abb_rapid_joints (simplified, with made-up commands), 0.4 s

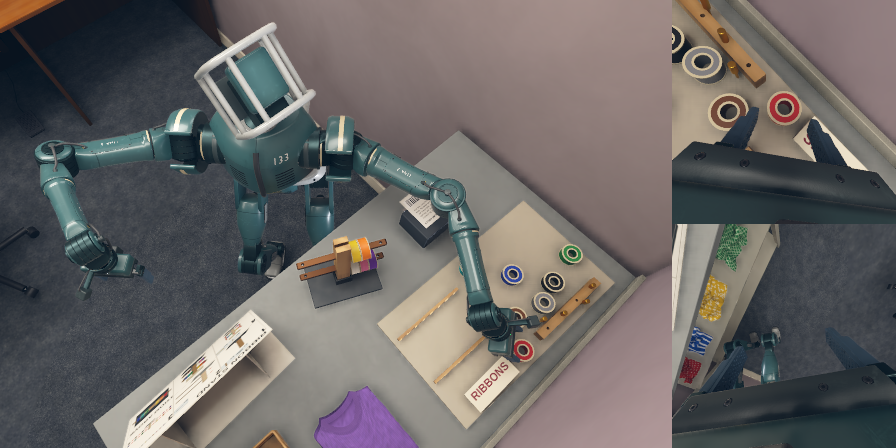R joints 126 61 -110 101 -71 98 -141, 432 -318 162, 0 0 -100, 0 -100 0, 110. L joints 107 62 -119 53 -112 71 76, 522 700 73, 12 60 -79, 98 -19 1, 69. Torso joints 351. Base. Camera 747 260 1274, -41 -4 -91, -7 100 -1
T_ROB_R: MoveAbsJ [126.5,60.5,-110.5,101.2,-70.7,98.1,-141.1], v10, fine, tool0;
T_ROB_R: g_MoveTo 110.0;
T_ROB_L: MoveAbsJ [107.0,61.9,-119.1,53.0,-112.1,70.8,76.1], v10, fine, tool0;
T_ROB_L: g_MoveTo 68.6;
Set_torso [351.0];
Set_base [0.0,0.0,0.0];

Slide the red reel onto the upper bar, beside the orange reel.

T_ROB_L: MoveAbsJ [103.4,59.8,-119.7,46.4,-114.8,64.6,74.7], v100, fine, tool0;
Set_base [-0.1,0.1,0.0];
